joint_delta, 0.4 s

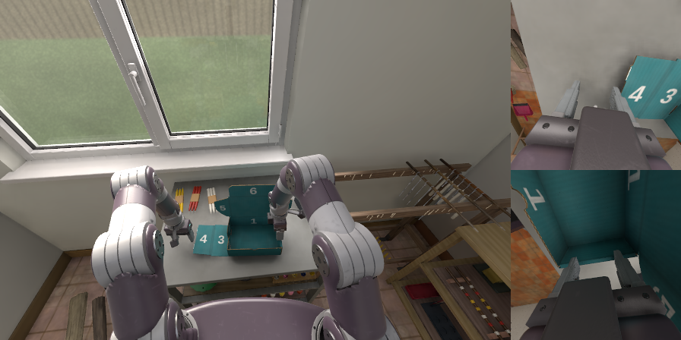R joints -15 44 19 95 -11 23 -66, 446 -103 87, 0 -8 -100, 100 3 0, 66. L joints 19 48 27 88 0 17 -17, 431 317 37, 0 0 -100, 3 -100 0, 58. Torso joints 792. Base. Camera 21 1 853, 72 0 -69, 0 -100 0

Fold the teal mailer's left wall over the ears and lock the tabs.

R503516501490508494492501 L497506496492499506504500 T499 B500500500
